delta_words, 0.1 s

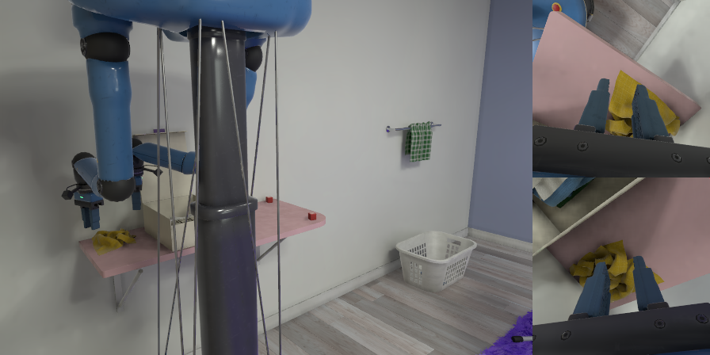R -503 396 1397, -5 99 9, 28 10 -96, 30. L -626 433 1277, 0 100 0, -87 0 50, 30. Base. Camera 556, 0 21 98, 100 1 0

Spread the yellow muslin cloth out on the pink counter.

R left 18 down 14 away 3 tipnear 3 cw 1 tipright 3 L right 1 down 13 away 6 cw 2 B500500500
